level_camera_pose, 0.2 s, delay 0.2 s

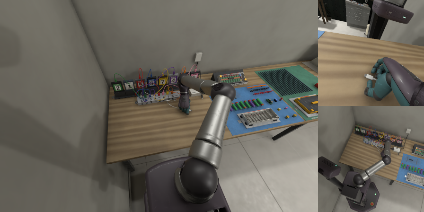R 217 762 539, 33 94 -9, -27 0 -96, 12, tips 17 27 106, 18 66 108, 7 44 74, -10 40 67, -21 39 59. Base. Camera 758, 0 79 61, 100 0 0
R554691385533594491473500404012t500500500i500500500m500500500r500500500l500500500 B500500500

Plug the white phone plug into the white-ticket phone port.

R554691385533594491473500404006t500504500i500495500r500500499
